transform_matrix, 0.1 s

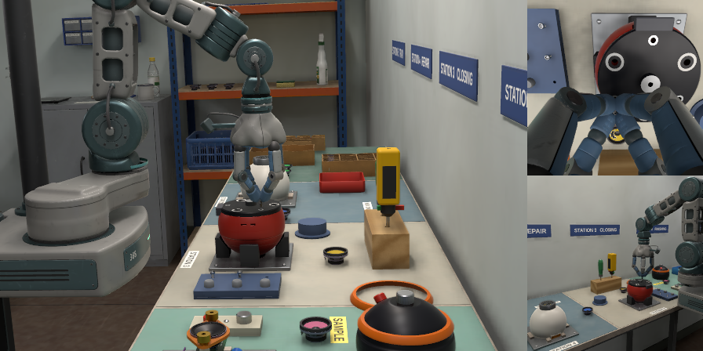R 381 183 148, 0 0 -100, 70 71 0, 4, tips 0 -11 157, 12 0 157, 0 12 157, -12 0 157. Base. Camera 508 -1192 467, -8 98 -20, 100 8 -4
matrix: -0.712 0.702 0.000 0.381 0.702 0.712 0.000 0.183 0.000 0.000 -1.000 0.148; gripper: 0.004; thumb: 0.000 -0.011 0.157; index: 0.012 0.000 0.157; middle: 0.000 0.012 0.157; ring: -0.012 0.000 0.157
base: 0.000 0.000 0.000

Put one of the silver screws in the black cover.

matrix: -0.712 0.702 0.000 0.381 0.702 0.712 0.000 0.183 0.000 0.000 -1.000 0.144; gripper: 0.000; thumb: 0.000 -0.006 0.154; index: 0.003 0.000 0.152; middle: 0.000 0.004 0.152; ring: -0.002 0.000 0.152
base: 0.000 0.000 0.001
